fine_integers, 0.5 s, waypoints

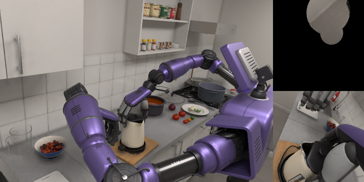R 671 228 198, 1 0 -100, 33 94 0, 116, tips 25 11 218, 37 156 219, 7 150 219, -22 146 213, -48 150 191. L 578 561 218, -1 0 -100, 9 100 0, 59, tips 26 -39 217, 37 -124 219, 7 -125 219, -22 -125 213, -48 -129 191. Camera -146 1219 875, 60 -72 -34, -74 -66 10
67131,22825,19753,5215,30916,28,11592,2537,1086,21782,3692,15585,21943,668,15011,21927,-2165,14623,21289,-4816,14987,19097,57836,56143,21780,-1425,-31334,53,5880,2613,-3945,21745,3716,-12428,21922,721,-12461,21908,-2168,-12538,21311,-4793,-12895,19084

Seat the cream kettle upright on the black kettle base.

67018,22777,19302,5206,30955,-40,14769,2649,-651,21782,3698,16984,21950,669,16869,21925,-2171,16922,21291,-4809,16669,18715,57888,56146,21771,-1207,-31337,127,5860,2625,-3942,21749,3714,-12386,21901,723,-12464,21904,-2164,-12451,21306,-4794,-12890,19084
